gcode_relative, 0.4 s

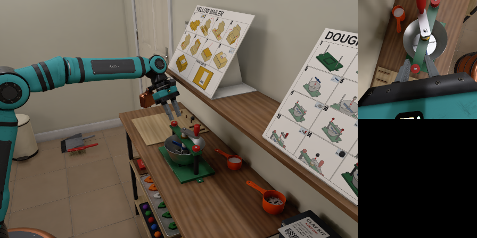R 831 172 182, 26 -42 -87, -82 -57 3, 38. Base. Camera 557 -900 722, 23 86 -45, 96 -27 -2

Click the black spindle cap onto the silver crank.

G91 G1 X12.1 Y86.2 Z-37.5 A-3.9 B-3.0 C5.8 S37.7
